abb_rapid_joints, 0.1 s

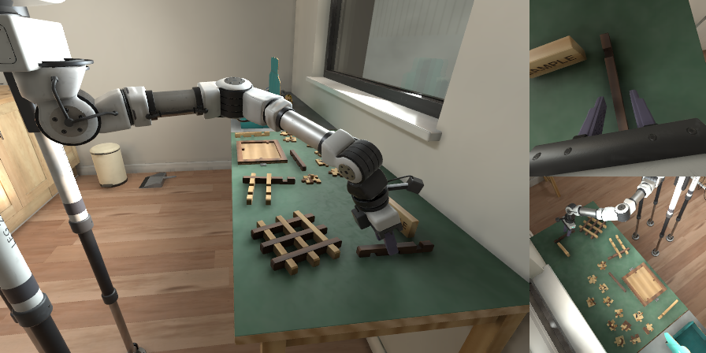R joints -15 93 102 81 109 65 -65, 876 -263 856, 44 -7 -90, -15 -99 0, 39. Torso joints 634. Base. Camera 483 -647 1254, 24 86 -45, 96 -26 1
MoveAbsJ [-14.7,93.1,102.4,80.6,108.9,64.9,-64.5], vmax, fine, tool0;
g_MoveTo 39.0;
Set_torso [633.7];
Set_base [0.0,0.0,0.0];

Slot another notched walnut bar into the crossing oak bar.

MoveAbsJ [-14.5,92.2,103.1,80.3,109.8,64.1,-64.9], vmax, fine, tool0;
Set_base [0.0,0.1,0.0];
